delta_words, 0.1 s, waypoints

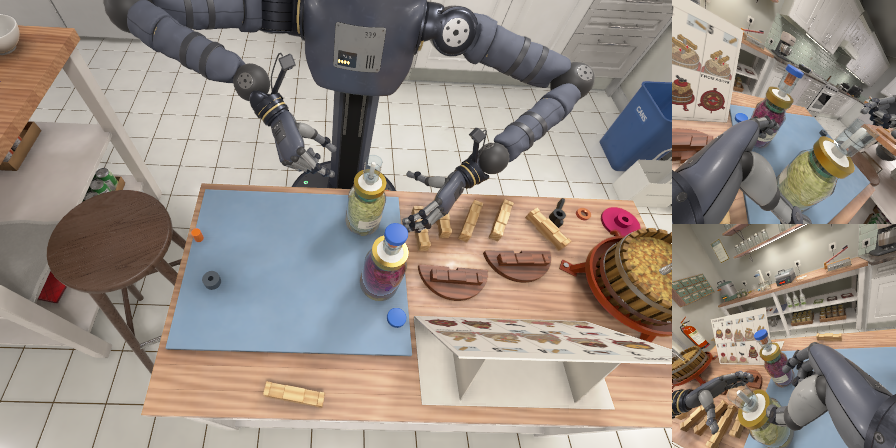R 13 603 532, 82 57 -4, -5 0 -100, 35, tips 16 12 124, 15 81 125, 6 44 74, -10 40 66, -22 39 59. L 200 718 523, -90 41 15, 17 0 99, 96, tips 15 25 116, 21 -119 116, 4 -119 118, -13 -119 114, -28 -113 96. Base. Camera 874, 4 85 53, 100 -4 0

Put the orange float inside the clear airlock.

R left 25 down 12 near 4 ccw 2 close 1t500500500i500501500m500500500r500500500l500500500 L right 1 near 1 tipaway 0t500501500i500500500m500500500r500500500l499497498 B500500500
